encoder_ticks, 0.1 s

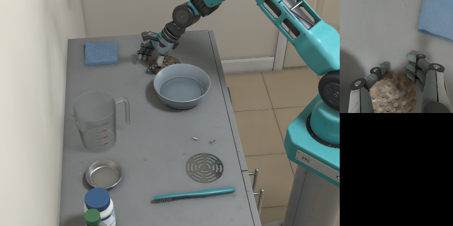R joints 93 54 90 -26 10 33, 118 -630 23, 41 -40 -82, -47 -86 19, 35, tips 0 -26 122, 19 24 123, 0 24 123, -19 24 123. Camera 1166 346 1248, -54 -45 -72, -64 77 -1
3108,2659,3077,1752,2158,2421,35,0,-26,122,19,24,123,0,24,123,-19,24,123

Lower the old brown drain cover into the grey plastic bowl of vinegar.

3114,2661,3094,1750,2144,2409,35,0,-26,121,19,25,123,0,25,123,-19,25,123
